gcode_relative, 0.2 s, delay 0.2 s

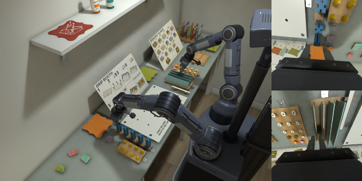R 452 -382 86, 26 0 -97, 0 100 0, 14. L 581 285 105, 26 0 -97, -1 100 0, 46. Base. Camera 12 834 1097, 43 -58 -69, -83 -55 -6

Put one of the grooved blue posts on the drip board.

T1 G91 G1 X-0.6 Y0.3 Z0.0
T2 G91 G1 X-0.8 Y0.5 Z-0.1
